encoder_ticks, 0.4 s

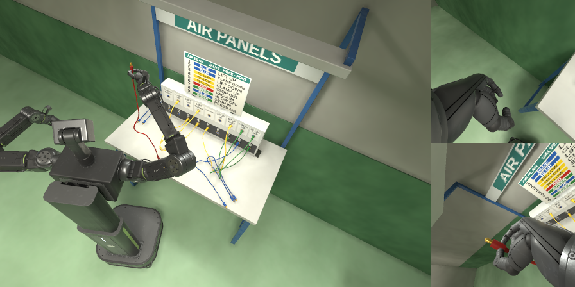R joints 17 132 34 111 137 -33 127, 390 -138 1534, 39 92 8, 85 -33 -40, 4, tips 14 26 91, 15 46 93, 5 38 53, -8 37 46, -18 35 42. L joints 106 104 -99 127 85 -69 85, 392 375 1046, 10 -62 -78, -65 -64 42, 14, tips 14 -21 90, 14 -58 91, 5 -37 62, -8 -34 56, -18 -33 50. Torso joints 739. Base. Camera -429 -528 2212, 58 -2 -81, 10 -99 10
2242,3550,2438,3307,3605,1669,3495,4,14,26,91,15,46,93,5,38,53,-8,37,46,-18,35,42,3255,3234,919,3498,3019,1260,3012,14,14,-21,90,14,-58,91,5,-37,62,-8,-34,56,-18,-33,50,739,0,0,2048

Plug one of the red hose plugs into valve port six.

2197,3565,2472,3294,3594,1682,3506,0,17,49,76,21,23,73,5,38,53,-8,37,46,-18,35,42,3255,3234,919,3498,3019,1261,3012,14,14,-20,91,14,-59,92,5,-37,62,-8,-34,56,-18,-33,50,739,0,0,2048
